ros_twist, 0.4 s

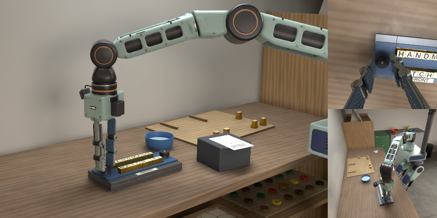R 444 554 866, 0 0 -100, 37 -93 0, 33. Base. Camera -521 1166 1298, 74 -62 -25, -64 -77 2

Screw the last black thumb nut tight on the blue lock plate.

twist: {linear: {x: 0.002, y: -0.001, z: -0.012}, angular: {x: 0.00, y: -0.01, z: 1.51}}
gripper: {position: 0.018}
cmd_vel: {linear: {x: 0.000, y: 0.000}, angular: {z: 0.000}}
